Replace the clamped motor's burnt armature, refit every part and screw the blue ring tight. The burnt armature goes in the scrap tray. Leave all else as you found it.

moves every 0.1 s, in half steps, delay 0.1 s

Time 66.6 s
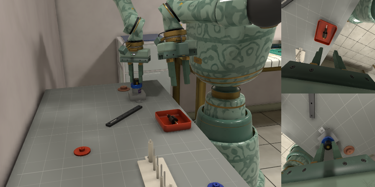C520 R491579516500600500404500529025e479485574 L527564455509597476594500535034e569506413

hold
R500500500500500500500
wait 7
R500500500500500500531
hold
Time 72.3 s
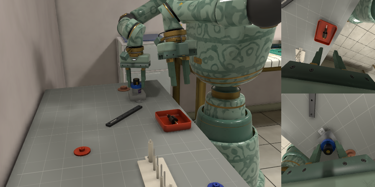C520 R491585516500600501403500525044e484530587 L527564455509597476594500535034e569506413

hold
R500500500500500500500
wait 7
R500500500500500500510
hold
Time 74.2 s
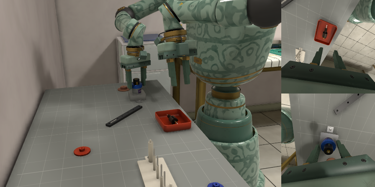C520 R491585516500600500423500437054e481521587 L527565455509597476594500535034e569506413

R500498500500384500500
R502498501498384499500
R502500501498384499500
R502500501500384500500
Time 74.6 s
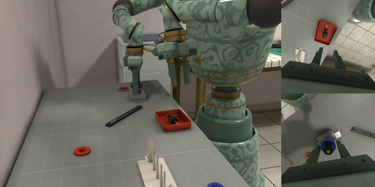C520 R491585516500600500501500400054e478514585 L527565455509597476594500535034e569506413

R500498500500384500500
R500498500498384499500
R502498501498384499500
R502498501499384502500
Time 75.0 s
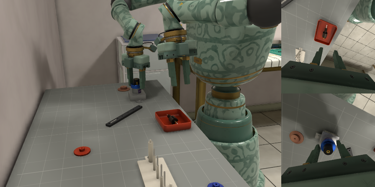C520 R491585516500600500578500437054e477507583 L527565455509597476594500535034e569506413

R500500500499384502500
R500500500500382500500
R500498500498382499500
R502498501498384499500
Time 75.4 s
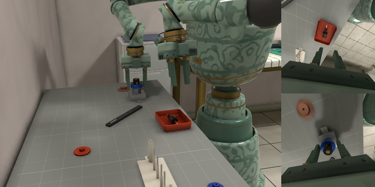C520 R491585516500600500598500520054e477500580 L527565455509597476594500535034e569506413

R501500503500384500500
R500498500500382500500
R500498500500384500500
R501500503500384500500
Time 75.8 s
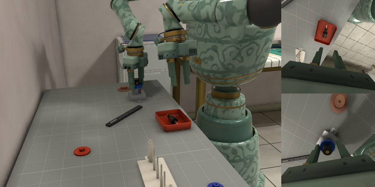C520 R491585516500600500546500589054e477495577 L527565455509597476594500535034e569506413

R502500501500384500500
R502498501500384500500
R500498500500384500500
R500500500498384499500
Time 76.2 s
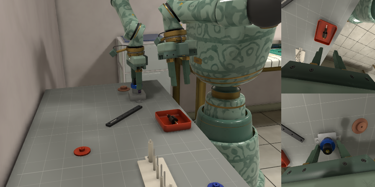C520 R491585516500600500461500592054e478490574 L527565455509597476594500535034e569506413

R500500500498384499500
R502498501500412500500
R502498501500452500479
R500498500500482500500
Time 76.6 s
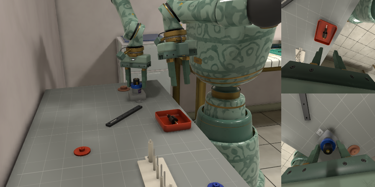C520 R491585516500600500407500536054e479487573 L527565455509597476594500535034e569506413

hold
hold
hold
R502500501500534500500
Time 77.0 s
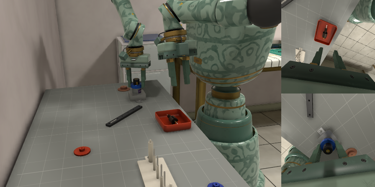C520 R491585516500600500404500528044e479487572 L527565455509597476594500535034e569506413

R502500501500582500500
R500500500502610501500
R500500500502616501500
R500500500502616501500
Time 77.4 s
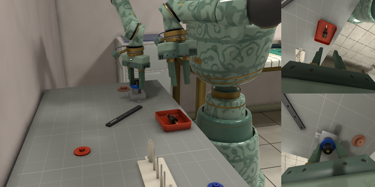C520 R492585516500600500439500579044e479489574 L527564455509597476594500535034e569506413

R499498502502616501500
R499498502502616501500
R499498502503616499500
R498498504503616499500
